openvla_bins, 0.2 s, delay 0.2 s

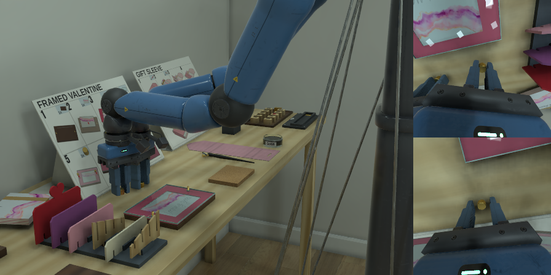R -188 126 1553, 0 96 28, -44 25 -86, 35. L -219 131 1397, 0 96 28, -75 18 -63, 17. Base. Camera 1371, 0 -96 -28

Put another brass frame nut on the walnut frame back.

128 128 128 128 128 128 77 128 128 128 128 128 128 29 128 128 128
